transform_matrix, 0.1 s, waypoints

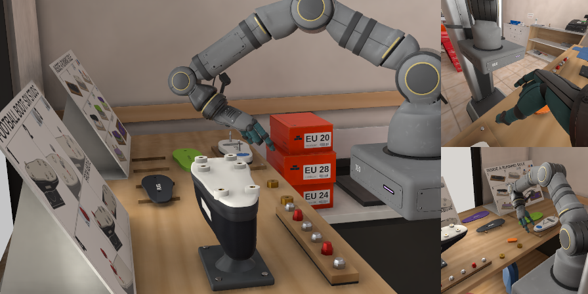R 370 -134 77, -57 -25 -79, -39 92 0, 47, tips 13 -1 105, 12 79 105, 5 36 62. Base. Camera 667 1180 396, -15 -96 -23, -99 16 -3
matrix: -0.724 -0.395 -0.566 0.370 -0.308 0.919 -0.247 -0.134 0.618 -0.004 -0.786 0.077; gripper: 0.047; thumb: 0.013 -0.001 0.105; index: 0.012 0.079 0.105; middle: 0.005 0.036 0.062
base: 0.000 0.000 0.000

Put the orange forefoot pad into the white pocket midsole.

matrix: -0.799 -0.212 -0.563 0.377 -0.174 0.977 -0.122 -0.120 0.576 0.001 -0.817 0.077; thumb: 0.013 -0.002 0.104; index: 0.012 0.080 0.105
base: 0.000 0.000 -0.001
